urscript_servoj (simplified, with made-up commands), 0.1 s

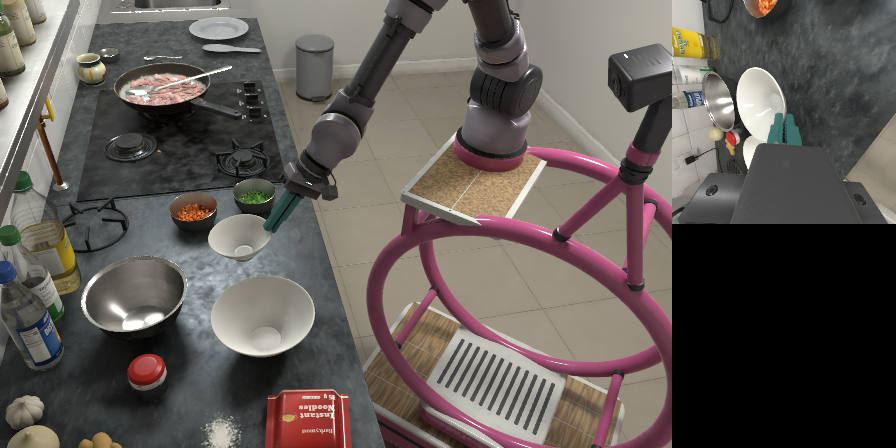R joints -77 32 -10 118 50 -6 59, 479 480 129, 34 47 -82, -48 -66 -58, 3. Camera -66 1143 871, 39 -65 -65, -84 -54 4
servoj([-1.3524, 0.5575, -0.1806, 2.0576, 0.8748, -0.1075, 1.0225])
rq_move(246)

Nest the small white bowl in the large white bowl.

servoj([-1.3507, 0.4990, -0.1507, 2.0390, 0.8059, -0.0435, 0.9543])
rq_move(254)
